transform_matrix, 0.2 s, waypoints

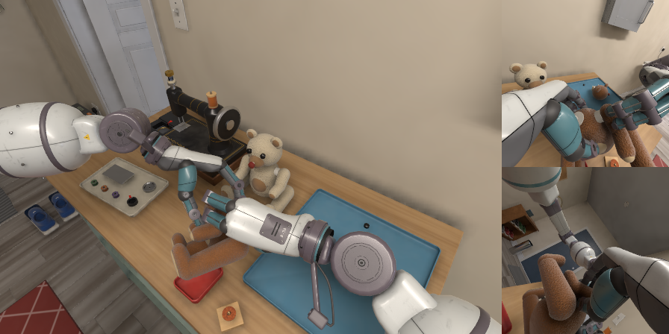R 593 168 235, 16 81 -57, -45 57 68, 26, tips 22 38 151, 30 83 154, 6 85 154. L 616 217 187, -30 -62 -72, -94 31 12, 69, tips 24 -14 153, 32 -104 155, 4 -102 154. Base. Camera 385 -106 678, 53 50 -69, 64 -76 -6
right matrix: -0.878 -0.453 0.158 0.593 -0.150 0.572 0.807 0.168 -0.455 0.684 -0.570 0.235; gripper: 0.026; thumb: 0.022 0.038 0.151; index: 0.030 0.083 0.154; middle: 0.006 0.085 0.154
left matrix: -0.150 -0.943 -0.297 0.616 -0.716 0.311 -0.625 0.217 0.681 0.119 -0.722 0.187; gripper: 0.069; thumb: 0.024 -0.014 0.153; index: 0.032 -0.104 0.155; middle: 0.004 -0.102 0.154
base: 0.000 0.000 0.000

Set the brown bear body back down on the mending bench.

right matrix: -0.879 -0.451 0.157 0.593 -0.150 0.572 0.806 0.165 -0.454 0.685 -0.570 0.238; gripper: 0.012; thumb: 0.023 0.048 0.148; index: 0.030 0.075 0.152; middle: 0.006 0.081 0.153
left matrix: -0.156 -0.942 -0.297 0.616 -0.716 0.315 -0.623 0.219 0.681 0.115 -0.723 0.186; gripper: 0.054; thumb: 0.023 -0.065 0.139; index: 0.030 -0.069 0.148; middle: 0.006 -0.086 0.151
